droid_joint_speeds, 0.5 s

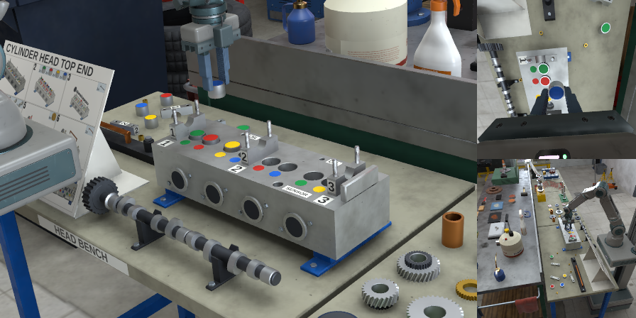R joints 13 23 -21 116 13 43 48, 438 -222 230, 0 0 -100, 100 1 0, 32. Torso joints 601. Base. Camera -470 -1262 712, 61 67 -43, 71 -70 -9

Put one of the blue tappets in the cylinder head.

[0.47, 0.28, 0.04, -0.17, 0.14, -0.08, -0.51, 0.76, 0.000, 0.000, 0.000, 0.000]
